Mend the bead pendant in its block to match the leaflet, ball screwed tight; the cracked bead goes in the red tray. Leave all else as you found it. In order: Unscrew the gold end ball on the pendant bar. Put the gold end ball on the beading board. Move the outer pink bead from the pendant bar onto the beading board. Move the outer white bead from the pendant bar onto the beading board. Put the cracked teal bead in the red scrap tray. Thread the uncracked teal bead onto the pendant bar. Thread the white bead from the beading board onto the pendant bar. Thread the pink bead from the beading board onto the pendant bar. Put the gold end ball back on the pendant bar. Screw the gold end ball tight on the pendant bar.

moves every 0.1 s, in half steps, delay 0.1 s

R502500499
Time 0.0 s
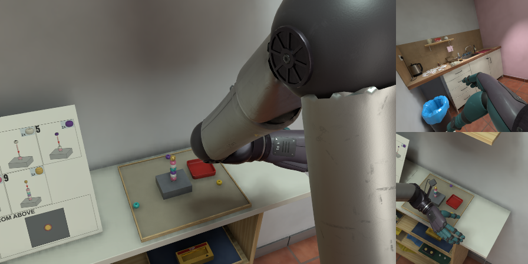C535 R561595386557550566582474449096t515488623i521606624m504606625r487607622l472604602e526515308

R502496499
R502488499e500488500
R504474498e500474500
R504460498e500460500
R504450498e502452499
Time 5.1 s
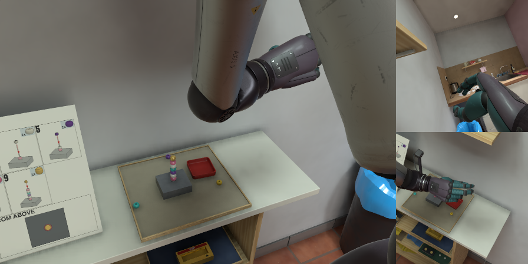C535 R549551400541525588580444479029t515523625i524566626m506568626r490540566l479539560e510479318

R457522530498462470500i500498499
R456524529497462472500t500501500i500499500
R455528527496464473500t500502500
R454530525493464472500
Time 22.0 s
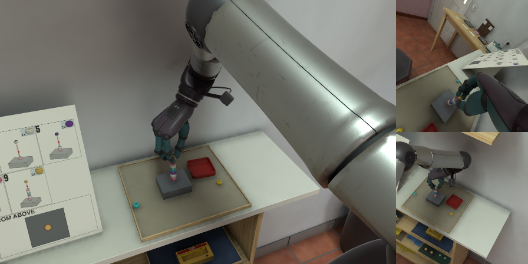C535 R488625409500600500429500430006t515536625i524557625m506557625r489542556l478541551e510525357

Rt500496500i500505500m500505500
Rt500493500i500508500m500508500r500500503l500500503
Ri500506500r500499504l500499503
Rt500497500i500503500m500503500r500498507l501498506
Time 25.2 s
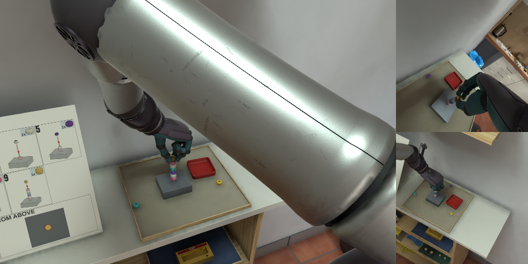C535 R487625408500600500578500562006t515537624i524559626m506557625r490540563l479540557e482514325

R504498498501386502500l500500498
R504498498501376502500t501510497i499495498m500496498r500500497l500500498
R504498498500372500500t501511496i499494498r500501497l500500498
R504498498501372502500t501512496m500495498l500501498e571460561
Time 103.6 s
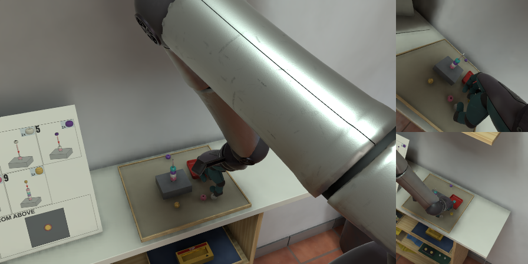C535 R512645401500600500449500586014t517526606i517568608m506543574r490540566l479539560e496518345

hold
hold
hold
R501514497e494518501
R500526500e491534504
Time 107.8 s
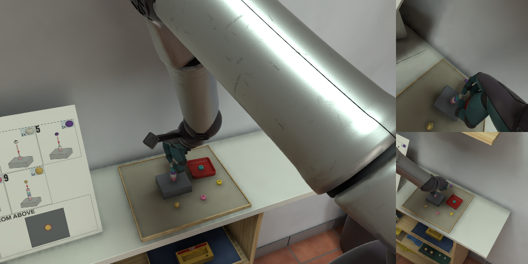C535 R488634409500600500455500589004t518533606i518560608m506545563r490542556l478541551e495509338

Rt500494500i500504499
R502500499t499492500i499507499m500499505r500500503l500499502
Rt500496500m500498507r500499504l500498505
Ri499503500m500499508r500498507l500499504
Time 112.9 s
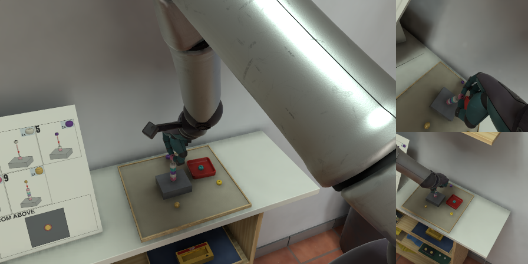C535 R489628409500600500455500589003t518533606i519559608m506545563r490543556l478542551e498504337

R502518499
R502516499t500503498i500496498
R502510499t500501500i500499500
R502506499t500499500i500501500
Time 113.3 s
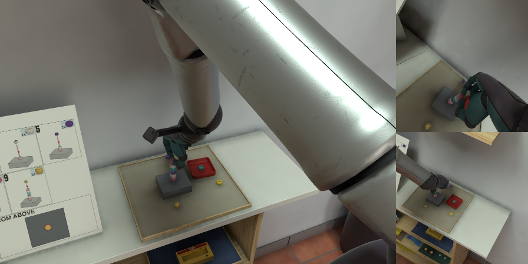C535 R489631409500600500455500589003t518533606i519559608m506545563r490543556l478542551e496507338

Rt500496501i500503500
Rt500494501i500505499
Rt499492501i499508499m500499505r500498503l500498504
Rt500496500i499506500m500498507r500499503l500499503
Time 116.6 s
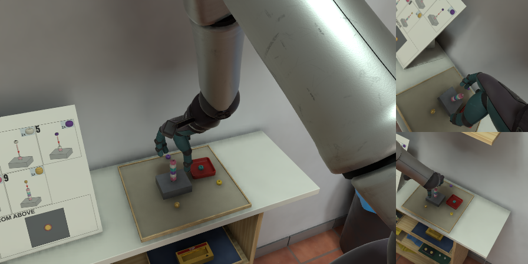C535 R489621401500600500428500569068t515506624i523589626m506590625r490540566l479539559e505496337

R504520487501456502500t500511500i500489500m500488500
R504520487500454500500t500509500i500488500m500488500
R503520487500454500500t500501500i500495500m500495500
R503520487500454500500t500503499i500498499m500498499r500500499l500500499
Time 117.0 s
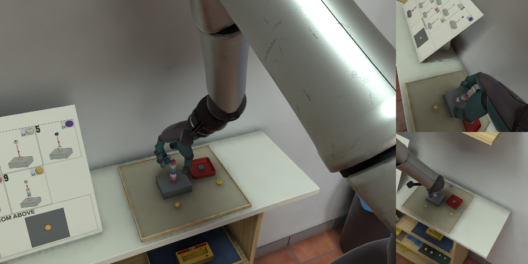C535 R490625399500600500412500548038t515521624i524574626m506574625r490540566l479539559e506500341

R504520487500456500500t500503500i500496500m500495500r500500501l500499500
R504520487500456500500t500503500m500495500r500500501
R503520487498456501500t500503500r500500501l500500501
R503522487498454501500t500503500r500500499l500501500
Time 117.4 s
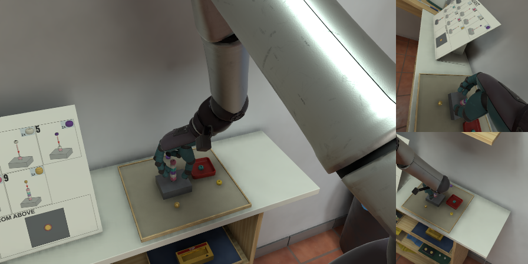C535 R490629397500600501403500523029t515525624i524569625m506568625r490540566l479539559e507505345

R503522487500454500500t500508499i500497499m500497499r500500497l500501498
R502520486500454500500t500501500i500498500m500499500r500500499l501500500
R502520486501456502500i501500500m501500500r500500501
R504520485500456500500i500501501m500501501l500500501
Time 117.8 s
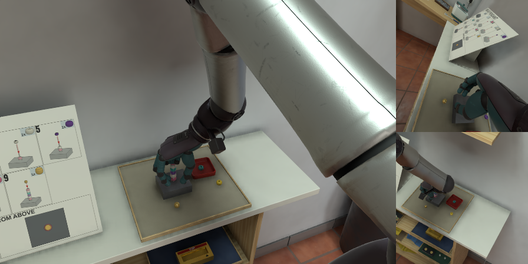C535 R490633395500600500400500495020t515530624i524566625m506566625r490540565l479539559e507510349

R503520487500456500500i500501500
R504516489500454500500t500499500
R503518492500454500500
R503524492500454500500
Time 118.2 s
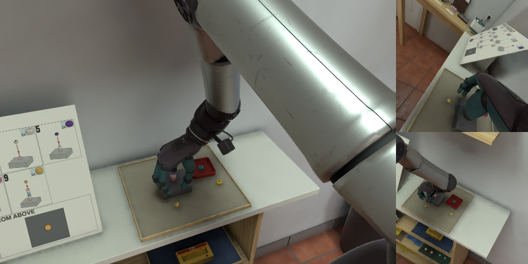C535 R490636393500600500405500468024t515527624i524567625m506567626r490540566l479539560e506516351

R503528492500458500500
R501530493498464501500
R502522495498474501500
hold
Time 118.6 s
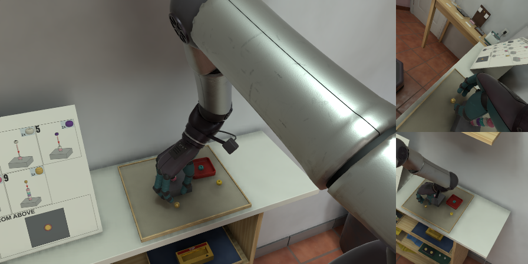C535 R490641392500600500417500445025t515527624i524567625m506567626r490540566l479539560e505522353

R501504497
hold
hold
R502502499
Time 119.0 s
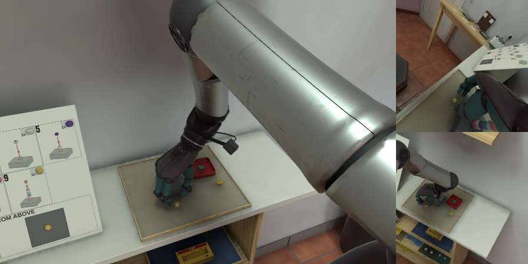C535 R490643391500600500420500440025t515527624i524567625m506567626r490540566l479539560e505525354

R503512501
R504526500
R504530498
R502526499t500504500i500495500m500494500
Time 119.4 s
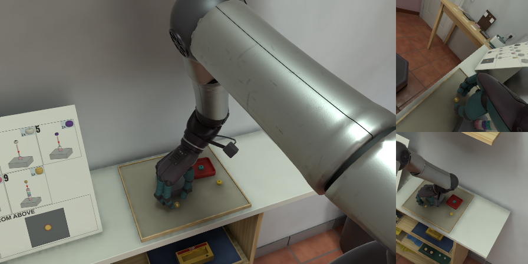C535 R491645391500600500420500440025t515527624i524567625m506567626r490540566l479539560e505526355

R502516499
R502508499t500504500i500495500m500494499
R502502499t500504500i500495500m500494499
Ri500495500m500495500
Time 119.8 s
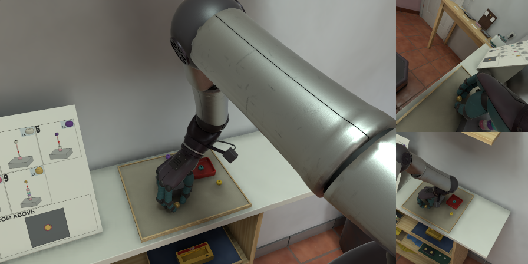C535 R491648391500600500420500440015t515531624i524562625m506560625r490540566l479539560e505529356

Rt500504500i500495500m500496500
Rt500505500i500494500m500495500
Rt500505500i500494500m500495500
Rt500501500m500495500
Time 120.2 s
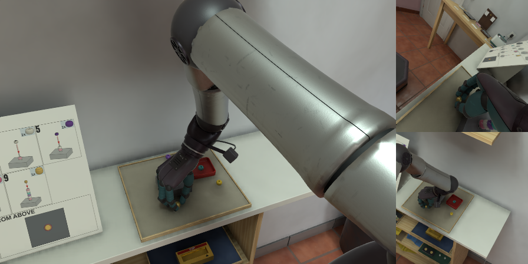C535 R491648391500600500420500440008t515532625i524556626m506555625r490540566l479539560e505529356

Rt500506498i499498499m500499499
Rt500511497i499497498m500498498r500500498l500500498
Rt501514496i499496498m500497497r500500497l501500497
hold
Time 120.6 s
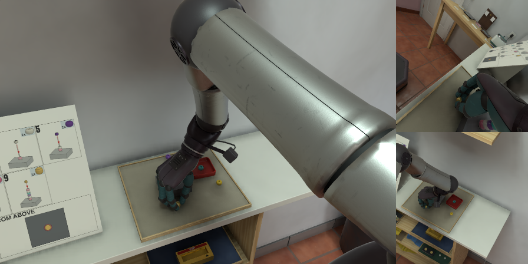C535 R491648391500600500420500440006t515533625i524555626m506554625r490540565l478539559e505529355

Ri498494498m500495497r500500497l501501497
Ri498494498r500500497
Rl500500498
Rm499495498r500500497l500500498
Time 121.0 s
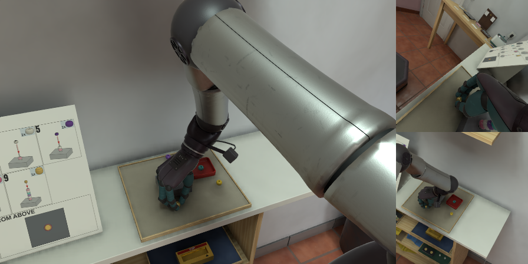C535 R491648391500600500420500440005t515534625i524554626m507554625r490540561l479540555e505529356

R502488499
R502462499r500501497l500501498
R500430504
R496402515
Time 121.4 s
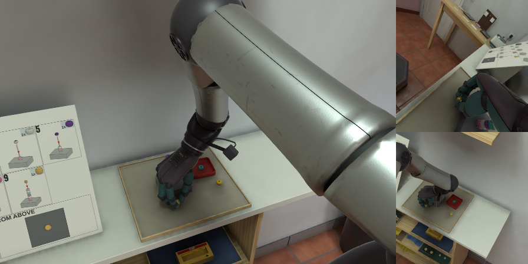C535 R491645392500600500420500440005t515534625i524555626m506554625r490540558l479541553e505528355

R492394533500494500500r500501498l500501498
R490402556500482500500
R488422571500470500500
R486444576500468500500r499501499
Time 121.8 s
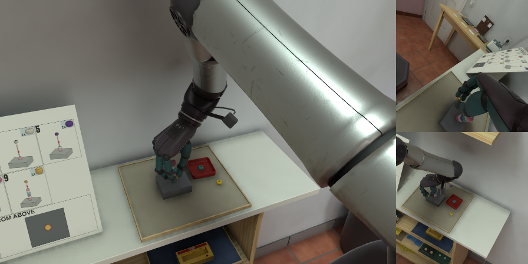C535 R489628398500600500424500435005t515534625i524555626m506554625r490541556l478542551e505519352

R489466563500474500500
R494482537500484500500
hold
hold
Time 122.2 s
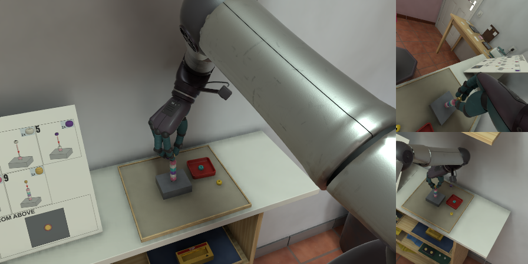C535 R487622408500600500434500425005t515534625i524555626m506554625r490542556l478542551e508525356

hold
R503502501
R503504501
R503506501
R502506499
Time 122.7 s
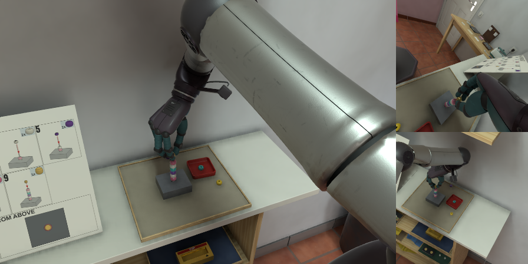C535 R487622408500600500434500425005t515534625i524555626m506554625r490542556l478542551e508526357

R502508499
R502508499
R502506499
hold
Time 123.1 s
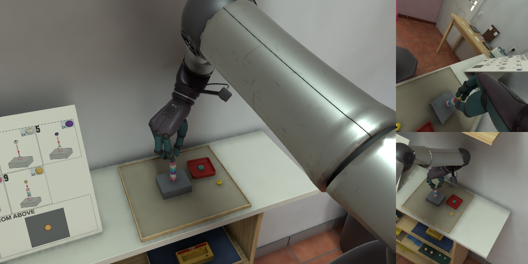C535 R487624409500600500434500425005t515534625i524555626m506554625r490542556l478542551e508527357

hold
R502500499500532500500
R504500498500568500500t501513496i499493498r500501500
R504500498500602500500
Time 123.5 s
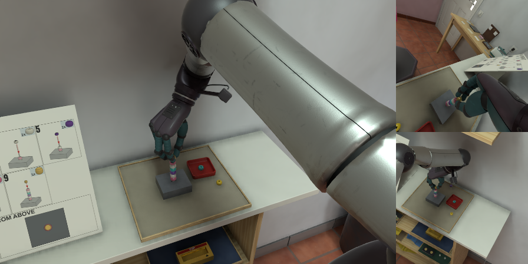C535 R487624409500600500431500427005t515534625i524555626m506554625r490542556l478542551e508527357

R503500496500622500500t501511497i498494498m500496498
R503500496500632500500t502512497m500495498
R503500496500638500500t503512496i498494497
R504500498502638499500
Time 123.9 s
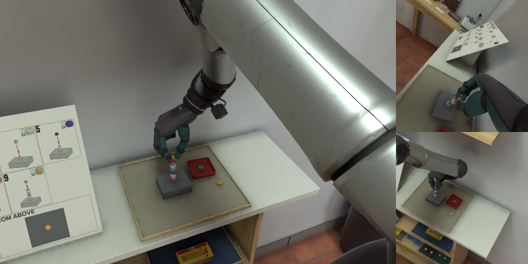C535 R487624409500600500401500486005t514534624i524554626m506554625r490543556l478542551e508514351

R503500496502638499500
R503500496502638499500
R502500495500638500500
R502500495500638500500e427492420
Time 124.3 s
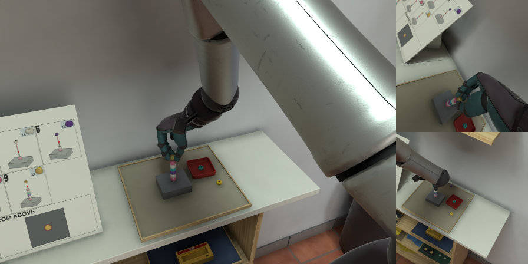C535 R487624409499600500423499564004t514534624i524554625m506554625r490543556l478542551e503503341

R500500496499638498500
R500500496499638498500
R498500496500638500500e435536445
R500502496500638500500
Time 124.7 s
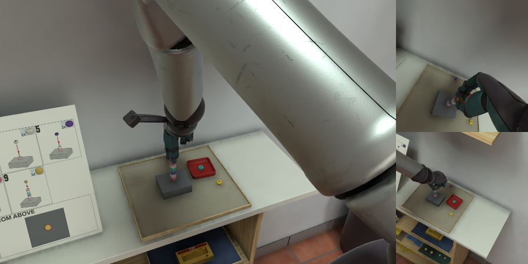C535 R488624409499600500496500600004t514535624i524555625m506554625r490543556l478542551e492502328

R499500498502638499500
R499500498499638498500t504511497i498492498
R500502500499632498500t503509498i498494498m500496498
R502502499497606499500t501503499i499498499m500499499
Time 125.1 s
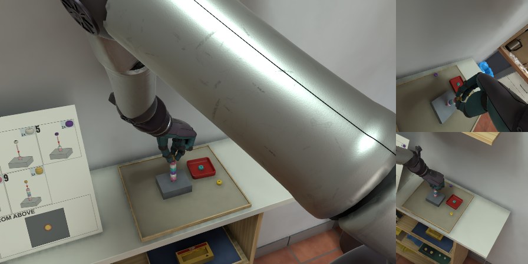C535 R488624409499600501571500570004t515535624i525555626m506553625r490543556l478542551e484510325

R502502499497572499500t499499500i500501500m500501500
R502500499498538501500t499497500i500503500m500504501
Rt499495500i500505500m500506501
Rt500493499i500510499m500510500r500500503l500498504
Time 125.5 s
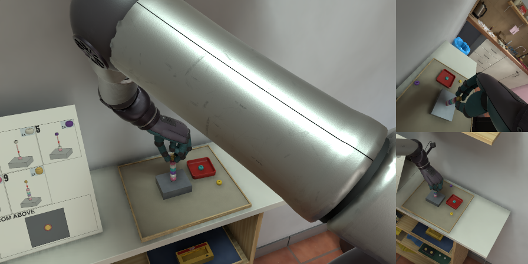C535 R488625408500600500597500526008t515533624i525557626m506555625r490543556l478542551e484519331

Rt500496500i499508499r500499504l500499503
Rt501499500i499504500r500498507l501498506
Rl500500503
Rr500500503l500500503
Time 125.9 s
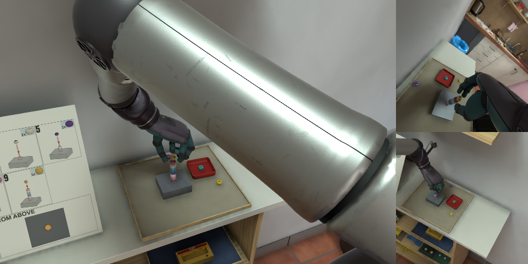C535 R488625408500600500597500524022t515528624i524566625m506564625r490542560l478540554e484520331

R504498503t500501500r500500502l500500502
Rr500500502
R504498503
Rl501500501
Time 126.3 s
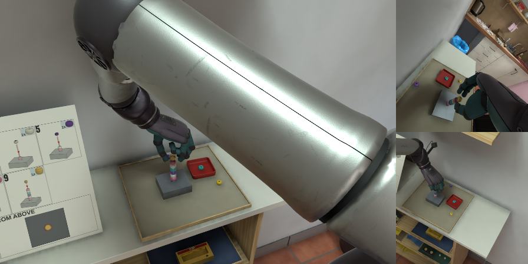C535 R488625409500600500597500524021t515529624i524565626m506565625r490541565l478540558e484520332

Rr500499501
hold
Rl500499501
R502500499500484500500e503490496
R502500499500454500500
R503498496500420500500
R502496495502392499500
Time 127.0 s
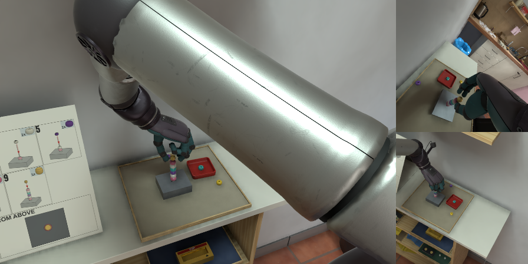C535 R488625409500600500594500533021t515529624i524565626m506565625r490540566l479539560e484518331

R502496495502376499500
R503498496502368499500
R504498498500366500500
R504498498500366500500
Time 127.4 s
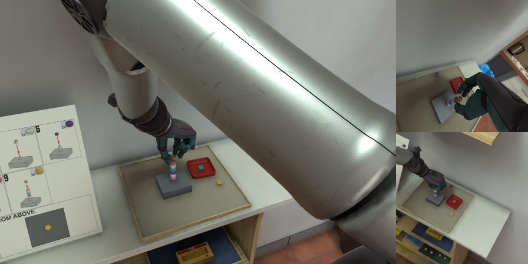C535 R488625409500600500551500586021t515529624i524565626m506565625r490540566l479539560e485508324

R505498497501368502500e559466551
R505498497501368502500e575476570
R505498497499368503500e583486582
R505498497499368503500
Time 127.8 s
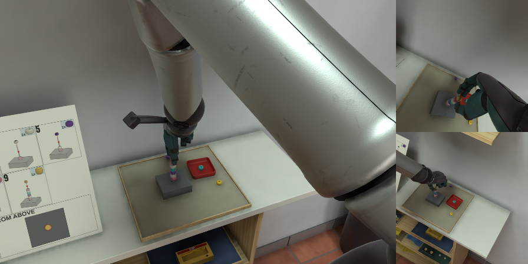C535 R488625409501600500474500597021t515529624i524565626m506565625r490540566l479539560e495501331

R506498499499370503500
R506500499499370503500
R506500499498368501500
R507500501498366501500
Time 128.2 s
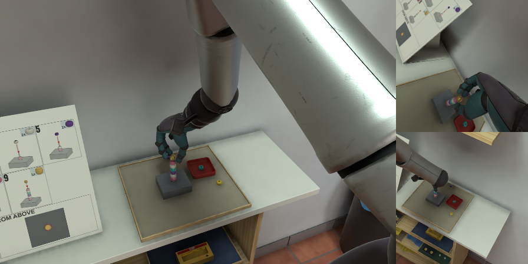C535 R488624409500600501413499550021t515529624i524565626m506565625r490540566l479539560e507503344

R507498501499366498500
R505498502500368500500
R503498501500374500500t500504500i500494500m500496500
R503500501497388499500
